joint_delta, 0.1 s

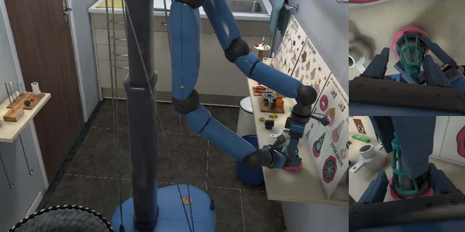R joints 8 -6 65 92 -45 66, 487 -114 845, 71 61 -34, 65 -76 0, 80. L joints -38 31 51 0 -82 -162, 498 -104 886, 0 0 -100, -34 -94 0, 68. Torso joints 818. Base. Camera 147 -1222 1689, -9 84 -53, 99 12 2

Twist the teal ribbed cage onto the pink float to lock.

R500501499501500499499 L500501495500504505499 B500500500
